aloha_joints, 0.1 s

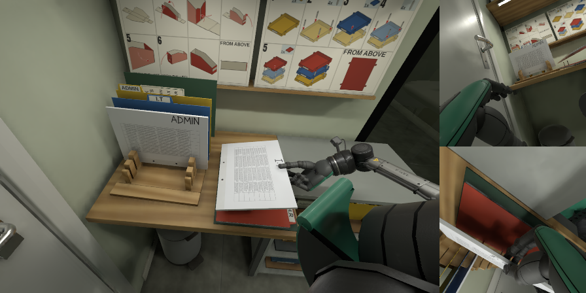R joints 126 128 -135 90 -47 71 -95, 309 -486 911, 68 73 11, 2 13 -99, 1, tips 16 37 125, 24 53 126, 6 54 125, -10 43 56, -22 42 51. L joints -48 14 15 105 133 -62 -110, 218 199 780, 44 -68 -59, -62 25 -75, 96, tips 15 12 123, 21 -106 124, 4 -106 125, -13 -107 122, -28 -104 102. Torso joints 289. Base. Head -38 36. Camera 104 -54 1353, 59 -49 -64, -61 -79 5
[-0.834, 0.242, 0.265, 1.831, 2.330, -1.078, -1.916, 1.00, 0.015, 0.012, 0.123, 0.021, -0.106, 0.124, 0.004, -0.106, 0.125, -0.013, -0.107, 0.122, -0.028, -0.104, 0.102, 2.197, 2.238, -2.348, 1.571, -0.818, 1.236, -1.656, 0.01, 0.016, 0.037, 0.125, 0.024, 0.053, 0.126, 0.006, 0.054, 0.125, -0.010, 0.043, 0.056, -0.022, 0.042, 0.051, 0.289, 0.000, 0.000, 0.000, -0.660, 0.636]

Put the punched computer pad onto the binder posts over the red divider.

[-0.833, 0.242, 0.265, 1.831, 2.330, -1.078, -1.915, 1.00, 0.015, 0.012, 0.123, 0.021, -0.106, 0.124, 0.004, -0.106, 0.125, -0.013, -0.107, 0.122, -0.028, -0.104, 0.102, 2.195, 2.254, -2.354, 1.582, -0.832, 1.208, -1.681, 0.00, 0.020, 0.063, 0.114, 0.021, 0.041, 0.121, 0.005, 0.044, 0.120, -0.010, 0.043, 0.056, -0.022, 0.042, 0.051, 0.289, 0.000, 0.000, 0.000, -0.659, 0.636]
